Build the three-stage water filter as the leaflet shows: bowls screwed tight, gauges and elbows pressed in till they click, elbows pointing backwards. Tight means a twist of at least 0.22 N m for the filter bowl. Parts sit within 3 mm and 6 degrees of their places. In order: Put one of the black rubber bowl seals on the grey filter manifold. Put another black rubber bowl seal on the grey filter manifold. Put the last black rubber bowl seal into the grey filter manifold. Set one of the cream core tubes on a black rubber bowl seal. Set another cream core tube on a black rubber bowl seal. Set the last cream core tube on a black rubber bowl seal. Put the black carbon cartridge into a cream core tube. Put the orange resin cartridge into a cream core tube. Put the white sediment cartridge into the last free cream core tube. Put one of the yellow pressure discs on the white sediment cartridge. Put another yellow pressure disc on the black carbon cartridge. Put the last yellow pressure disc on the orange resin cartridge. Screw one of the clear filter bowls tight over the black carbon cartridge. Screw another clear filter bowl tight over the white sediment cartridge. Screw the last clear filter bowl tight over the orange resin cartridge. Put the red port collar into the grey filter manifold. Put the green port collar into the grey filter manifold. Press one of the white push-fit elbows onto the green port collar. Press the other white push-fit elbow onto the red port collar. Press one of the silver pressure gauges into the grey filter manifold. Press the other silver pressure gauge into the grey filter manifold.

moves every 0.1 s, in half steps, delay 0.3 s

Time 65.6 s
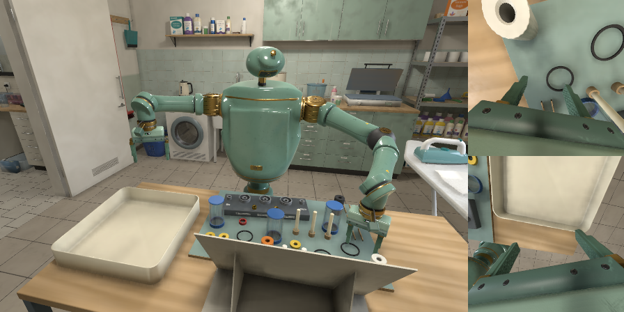C524 R418604468500600500402500478110e394561535 L601652399500600500420500560070e635581461

hold
L500484500
L500470500
L500464500
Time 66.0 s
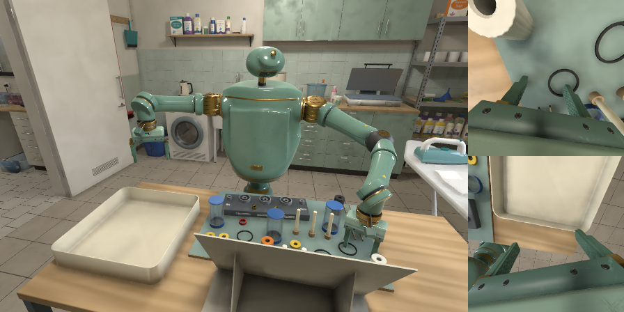C524 R418604468500600500402500478110e394561535 L600656399500600500420500559070e634583461

L502468502
L500480502
L500492500
hold
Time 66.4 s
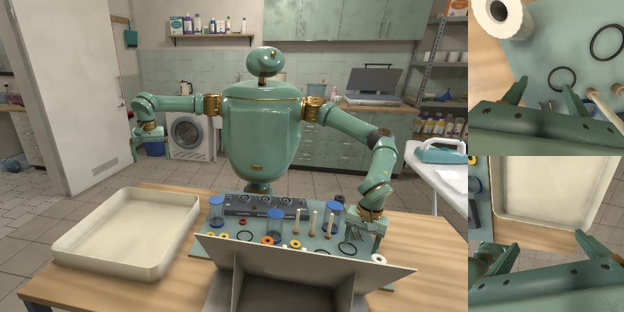C524 R418604468500600500402500478110e394561535 L600651399500600500420500560070e635581461

hold
L488488506500512500500
L475480509500526500500
L464484512500534500500
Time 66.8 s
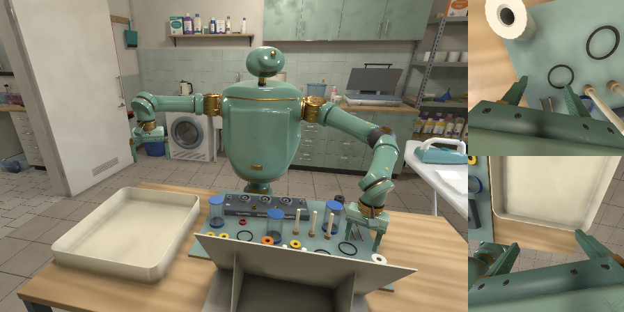C524 R418604468500600500402500478110e394561535 L600649399500600500420500559070e636579461

L462496512500536500500
L475502509500524500500
hold
hold
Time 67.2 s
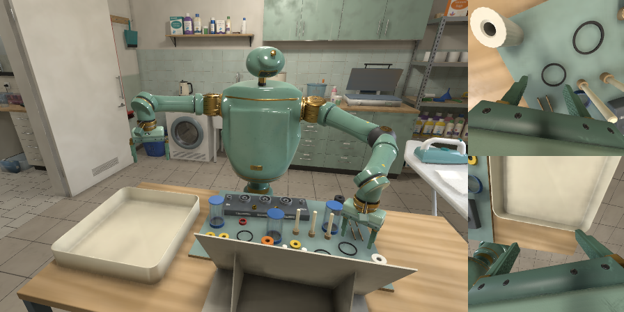C524 R418604468500600500402500478110e394561535 L596646401500600500430500571070e635579460

hold
L500522502
L500544502
L500546500e492514498
